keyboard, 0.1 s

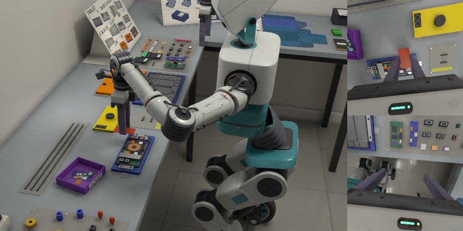R 162 762 1887, 0 100 0, 26 0 96, 128. L -161 842 1235, -2 100 0, 20 1 98, 34. Base. Camera 1726, 1 54 84, 100 -2 0

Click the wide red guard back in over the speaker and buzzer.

L> d13 f4 s4 x10
